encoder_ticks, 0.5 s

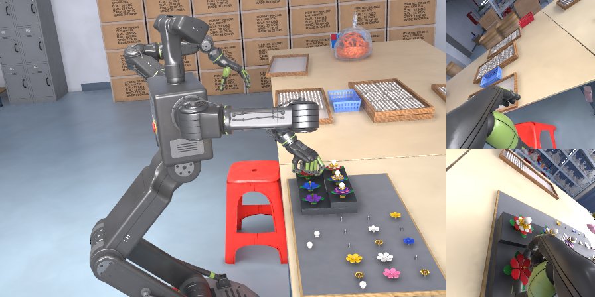R joints 91 21 -111 114 -123 98 -42, 431 -94 40, 0 0 -100, 75 -66 0, 24, tips 16 20 106, 17 74 107, 6 44 68, -10 41 61, -22 41 55. L joints 59 121 -48 124 104 -57 11, 314 456 253, 0 0 -100, -100 0 0, 96, tips 15 12 123, 21 -106 124, 4 -106 125, -13 -107 122, -28 -104 102. Torso joints 346. Base. Camera -153 -1725 815, 17 92 -35, 97 -21 -9
3078,2283,784,3342,643,3166,1575,24,16,20,106,17,74,107,6,44,68,-10,41,61,-22,41,55,2725,3421,1497,3459,3229,1401,2178,96,15,12,123,21,-106,124,4,-106,125,-13,-107,122,-28,-104,102,346,0,0,2048

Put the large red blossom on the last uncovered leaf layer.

3078,2283,784,3343,643,3166,1575,30,17,16,107,16,78,108,6,43,70,-10,41,62,-22,39,56,2725,3421,1497,3459,3229,1401,2178,96,15,12,123,21,-106,124,4,-106,125,-13,-107,122,-28,-104,102,346,0,0,2048
